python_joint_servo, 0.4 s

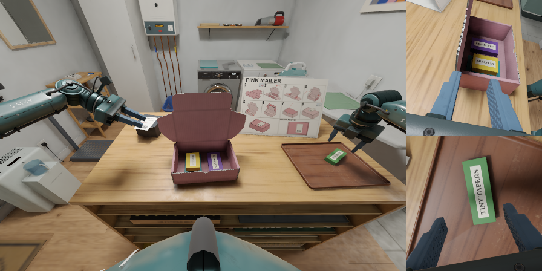R joints 78 65 -75 65 -108 83 -125, 522 -575 99, 13 -22 -97, -83 -56 1, 70. L joints 89 59 -89 79 -34 71 -78, 524 227 209, 4 -85 -52, -100 -5 0, 34. Torso joints 407. Base. Head 0 40. Camera 114 0 484, 77 0 -64, 0 -100 0
right.servo_j([1.360, 1.142, -1.314, 1.131, -1.892, 1.451, -2.177])
right.gripper.move(0.070)
left.servo_j([1.550, 1.034, -1.552, 1.375, -0.596, 1.240, -1.355])
left.gripper.move(0.034)
torso.move(0.407)
base.move(0.000, 0.000, 0.000)
head.move(0.001, 0.698)

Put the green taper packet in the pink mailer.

right.servo_j([1.291, 1.100, -1.325, 0.992, -1.893, 1.344, -2.210])
left.servo_j([1.550, 1.035, -1.552, 1.376, -0.595, 1.240, -1.356])
